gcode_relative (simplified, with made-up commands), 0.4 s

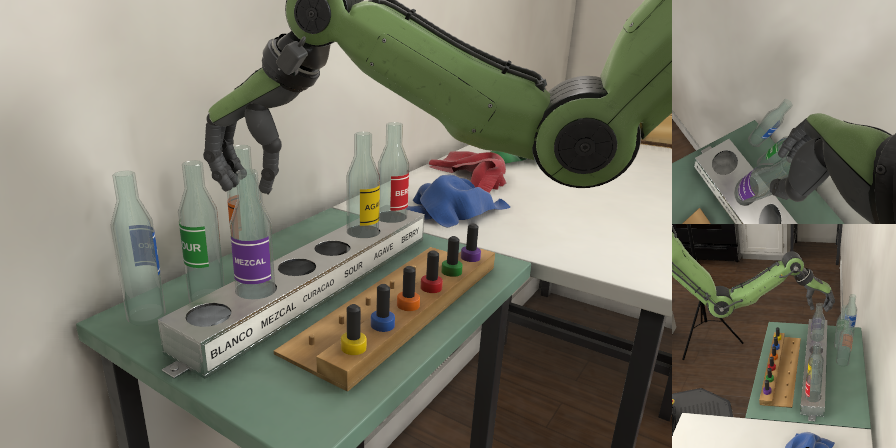R 626 -206 1021, 0 -5 -100, 100 -8 1, 34, tips 15 22 124, 21 71 125, 4 72 126, -13 70 122. Base. Camera 330 396 1237, 27 -88 -38, -96 -29 -1

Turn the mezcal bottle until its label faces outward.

G91 G1 X-0.2 Y-1.8 Z-1.5 A23.7 B-2.9 C-30.4 S33.1
